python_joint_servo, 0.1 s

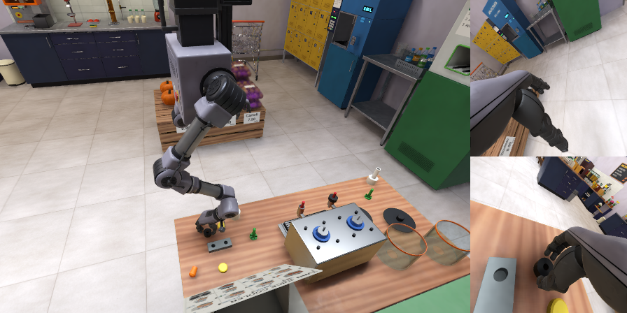R joints -44 -1 98 19 -87 -154, -54 -230 25, 0 0 -100, -83 55 1, 43, tips 15 18 124, 23 76 126, 5 76 125, -11 40 66, -27 38 59. L joints -21 7 133 -14 -81 33, 340 340 292, 0 0 -100, -87 -50 0, 96, tips 15 12 123, 26 -105 124, 5 -106 125, -16 -106 122, -40 -102 103. Torso joints 607. Base. Camera -174 -871 1038, 28 72 -64, 94 -34 3
right.servo_j([-0.771, -0.019, 1.717, 0.323, -1.516, -2.680])
right.gripper.move(0.043)
right.move_thumb(0.015, 0.018, 0.124)
right.move_index(0.023, 0.076, 0.126)
right.move_middle(0.005, 0.076, 0.125)
right.move_ring(-0.011, 0.040, 0.066)
right.move_little(-0.027, 0.038, 0.059)
left.servo_j([-0.362, 0.119, 2.320, -0.239, -1.407, 0.569])
left.gripper.move(0.096)
left.move_thumb(0.015, 0.012, 0.123)
left.move_index(0.026, -0.105, 0.124)
left.move_middle(0.005, -0.106, 0.125)
left.move_ring(-0.016, -0.106, 0.122)
left.move_little(-0.040, -0.102, 0.103)
torso.move(0.607)
base.move(0.000, 0.000, 0.000)

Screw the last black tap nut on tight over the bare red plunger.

right.servo_j([-0.757, -0.019, 1.685, 0.322, -1.498, -2.685])
right.gripper.move(0.036)
right.move_thumb(0.015, 0.022, 0.124)
right.move_index(0.022, 0.071, 0.126)
right.move_middle(0.005, 0.071, 0.125)
